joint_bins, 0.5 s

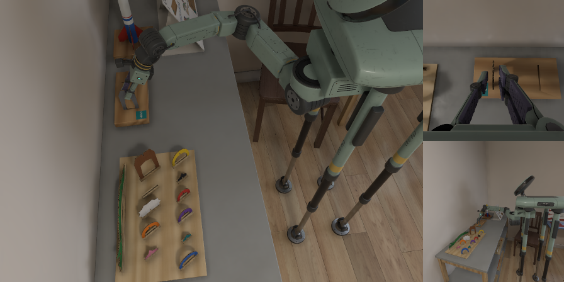R joints 71 95 -78 99 -97 74 30, 825 -177 122, 51 2 -86, 2 -100 -1, 22. Torso joints 602. Base. Camera 596 688 1065, -4 -55 -84, -99 11 -2

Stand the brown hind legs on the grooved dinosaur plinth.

124 142 143 116 145 141 121 64 128 128 128 128
